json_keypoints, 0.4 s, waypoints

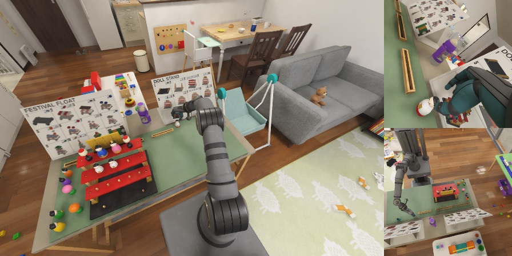R 654 -67 85, 16 14 -98, 76 61 21, 20, tips 13 17 105, 13 62 105, 5 37 62. Base. Camera 11 125 727, 60 -28 -74, -42 -91 0
{"arm": {"points": [634.3, -83.2, 202.6, 638.8, -79.2, 81.1, 669.2, -54.7, 89.6], "thumb": [12.5, 16.7, 104.8], "index": [12.7, 61.9, 105.3], "middle": [5.3, 36.6, 62.3]}, "base": [0.0, 0.0, 0.000]}

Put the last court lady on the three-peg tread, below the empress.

{"arm": {"points": [633.9, -82.7, 173.6, 637.9, -79.5, 52.0, 668.1, -54.8, 60.2], "thumb": [12.3, 15.9, 104.8], "index": [12.6, 61.8, 105.2], "middle": [5.3, 36.8, 61.7]}, "base": [0.0, -0.1, 0.000]}
